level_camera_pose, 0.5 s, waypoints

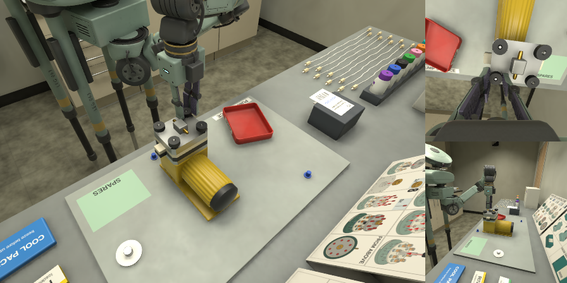R -57 394 464, 0 100 0, -68 0 -73, 24. Base. Camera 574, 1 74 67, 100 -2 0
R486598366500600500432500427024 B500500500

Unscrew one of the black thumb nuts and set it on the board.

R486598366500600500546500411016
